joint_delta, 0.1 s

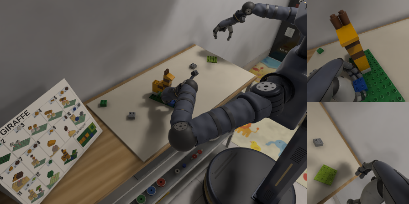R joints 91 70 -89 100 87 -55 5, 570 -339 132, 1 0 -100, 91 42 0, 60, tips 15 9 124, 23 84 125, 6 84 125, -10 40 66, -22 39 59. L joints 71 71 -88 130 38 -62 92, 477 237 36, 6 -25 -97, -97 -25 0, 28, tips 15 -24 125, 23 -68 125, 6 -68 125, -10 -43 56, -22 -42 51. Torso joints 572. Camera -72 937 889, 50 -51 -70, -71 -70 0

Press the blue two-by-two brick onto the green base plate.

R500500500500500500500501t500500500i500500500m500500500r500500499l500500500 L503499502503505491500504t500502499i500496500m500497500r500500500l501501501
